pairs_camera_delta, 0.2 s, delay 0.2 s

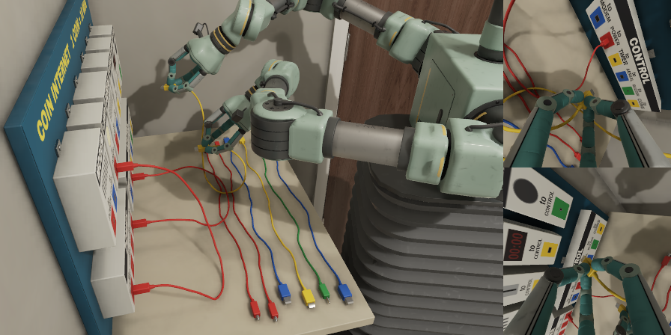R -191 -206 989, -77 51 39, 64 64 43, 7, tips 0 -4 145, 15 7 145, -14 6 146. L -109 -59 998, -74 64 20, -61 -53 -58, 7, tips 0 3 144, 14 -6 146, -14 -5 146. Base. Camera 1504, 0 -81 -58

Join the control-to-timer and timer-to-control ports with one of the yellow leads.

R: position x=-43 y=-2 z=-31 rotation rx=-0.1 ry=-12.3 rz=-7.1 grip=-7 thumb thumb_x=+0 thumb_y=+4 thumb_z=-2 index index_x=-18 index_y=-5 index_z=-9 middle middle_x=+19 middle_y=-4 middle_z=-10 | L: position x=-104 y=+26 z=-10 rotation rx=+0.0 ry=+0.7 rz=+1.5 grip=-7 thumb thumb_x=+0 thumb_y=-7 thumb_z=-4 index index_x=-15 index_y=+7 index_z=-8 middle middle_x=+16 middle_y=+6 middle_z=-9 | base forward=+0 left=+0 turn_left=+0.0
